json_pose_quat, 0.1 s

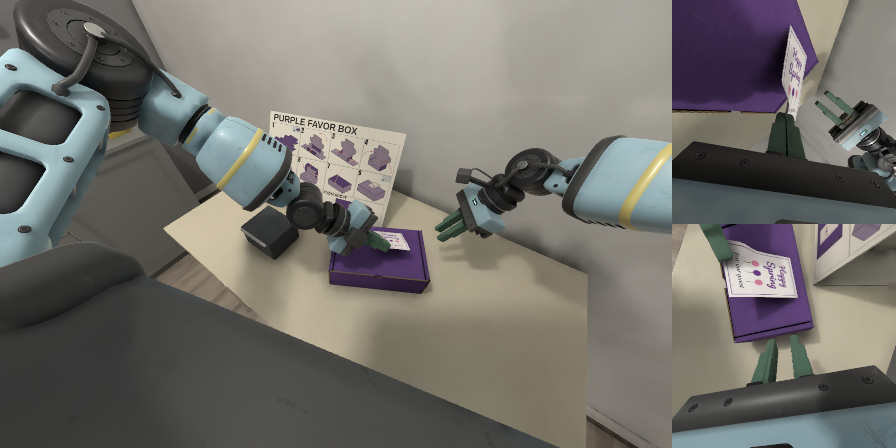R 570 -102 141, -11 45 -89, 97 24 0, 19. L 481 25 145, 25 -77 -59, 53 -40 75, 0. Base. Head 20 50. Camera 165 26 572, 60 22 -77, 34 -94 0
{"right": {"position": [0.570, -0.102, 0.141], "rotation": [0.188, -0.597, -0.766, -0.147], "gripper": 0.019}, "left": {"position": [0.481, 0.025, 0.145], "rotation": [0.454, 0.835, 0.310, -0.017], "gripper": 0.000}, "base": [0.000, 0.000, 0.000], "head": [0.351, 0.872]}

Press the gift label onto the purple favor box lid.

{"right": {"position": [0.568, -0.091, 0.138]}, "left": {"position": [0.477, 0.027, 0.136], "rotation": [0.458, 0.838, 0.296, 0.020]}}
